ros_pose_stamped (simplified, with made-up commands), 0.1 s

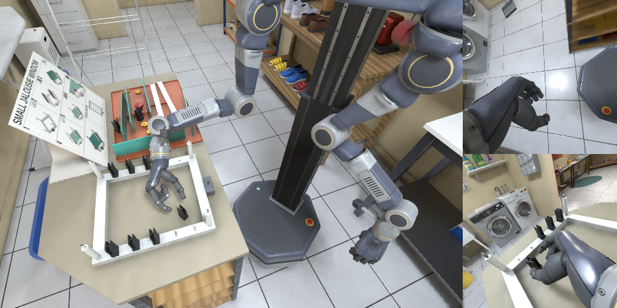R 504 -173 921, 2 82 -57, 100 -5 -3, 23, tips 15 20 125, 15 74 126, 6 44 74, -10 40 66, -21 39 60. L 150 349 706, -42 0 -91, -91 0 42, 38, tips 15 -20 124, 21 -73 125, 4 -74 125, -12 -74 122, -28 -76 109. Base. Camera 669 163 1547, -51 -39 -77, -62 78 1
right_pose: {position: {x: 0.5043, y: -0.1728, z: 0.9207}, orientation: {x: -0.646, y: -0.607, z: -0.324, w: 0.329}}
right_gripper: {position: 0.0233}
right_thumb: {thumb_x: 0.0147, thumb_y: 0.0203, thumb_z: 0.1245}
right_index: {index_x: 0.0149, index_y: 0.0735, index_z: 0.1259}
right_middle: {middle_x: 0.0064, middle_y: 0.0436, middle_z: 0.0739}
right_ring: {ring_x: -0.0100, ring_y: 0.0400, ring_z: 0.0659}
right_little: {little_x: -0.0215, little_y: 0.0387, little_z: 0.0597}
left_pose: {position: {x: 0.1503, y: 0.3486, z: 0.7059}, orientation: {x: 0.690, y: -0.690, z: -0.153, w: 0.154}}
left_gripper: {position: 0.0380}
left_thumb: {thumb_x: 0.0152, thumb_y: -0.0204, thumb_z: 0.1241}
left_index: {index_x: 0.0210, index_y: -0.0732, index_z: 0.1251}
left_middle: {middle_x: 0.0041, middle_y: -0.0737, middle_z: 0.1251}
left_ring: {ring_x: -0.0124, ring_y: -0.0740, ring_z: 0.1217}
left_little: {little_x: -0.0277, little_y: -0.0760, little_z: 0.1095}
base: {forward: 0.0000, left: 0.0000, turn_left: 0.000}

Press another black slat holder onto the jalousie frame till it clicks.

right_pose: {position: {x: 0.5046, y: -0.1708, z: 0.9377}, orientation: {x: -0.605, y: -0.684, z: -0.273, w: 0.303}}
right_gripper: {position: 0.0236}
right_thumb: {thumb_x: 0.0149, thumb_y: 0.0200, thumb_z: 0.1245}
right_index: {index_x: 0.0148, index_y: 0.0737, index_z: 0.1258}
right_middle: {middle_x: 0.0063, middle_y: 0.0437, middle_z: 0.0739}
right_ring: {ring_x: -0.0100, ring_y: 0.0400, ring_z: 0.0651}
right_little: {little_x: -0.0212, little_y: 0.0386, little_z: 0.0598}
left_gripper: {position: 0.0385}
left_thumb: {thumb_x: 0.0153, thumb_y: -0.0201, thumb_z: 0.1242}
left_index: {index_x: 0.0210, index_y: -0.0737, index_z: 0.1259}
left_middle: {middle_x: 0.0041, middle_y: -0.0736, middle_z: 0.1251}
left_ring: {ring_x: -0.0124, ring_y: -0.0738, ring_z: 0.1217}
left_little: {little_x: -0.0276, little_y: -0.0765, little_z: 0.1096}
